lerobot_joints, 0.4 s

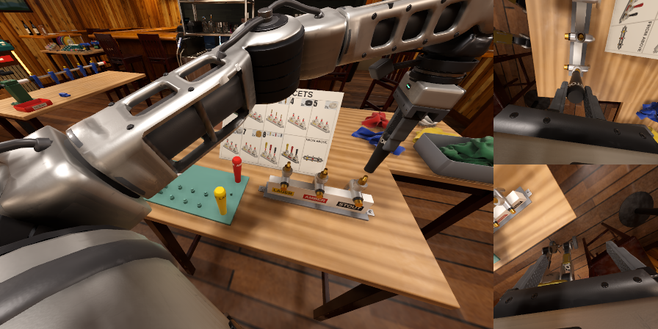R joints 120 61 -90 107 112 -111 50, 377 -282 310, 0 0 -100, 0 -100 0, 110. L joints 106 -7 -90 42 103 -100 150, 527 -38 257, 0 0 -100, 98 18 0, 30. Torso joints 456. Base. Head 34 42. Camera 109 47 456, 61 42 -67, 57 -82 0
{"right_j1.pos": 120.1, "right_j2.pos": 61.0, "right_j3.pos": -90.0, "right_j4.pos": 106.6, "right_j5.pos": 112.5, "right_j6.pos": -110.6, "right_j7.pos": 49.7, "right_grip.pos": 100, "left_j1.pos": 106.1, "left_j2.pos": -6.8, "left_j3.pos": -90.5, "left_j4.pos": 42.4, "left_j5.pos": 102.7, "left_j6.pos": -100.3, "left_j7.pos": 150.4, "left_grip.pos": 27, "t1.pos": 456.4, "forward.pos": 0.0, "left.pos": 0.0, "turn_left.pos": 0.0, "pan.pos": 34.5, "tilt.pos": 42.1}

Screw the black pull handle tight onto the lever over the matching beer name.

{"right_j1.pos": 120.1, "right_j2.pos": 61.0, "right_j3.pos": -90.0, "right_j4.pos": 106.5, "right_j5.pos": 112.5, "right_j6.pos": -110.5, "right_j7.pos": 49.7, "right_grip.pos": 100, "left_j1.pos": 105.3, "left_j2.pos": -9.3, "left_j3.pos": -90.8, "left_j4.pos": 37.6, "left_j5.pos": 101.9, "left_j6.pos": -100.1, "left_j7.pos": 148.5, "left_grip.pos": 0, "t1.pos": 456.4, "forward.pos": -0.1, "left.pos": 0.0, "turn_left.pos": 0.0, "pan.pos": 34.4, "tilt.pos": 42.0}
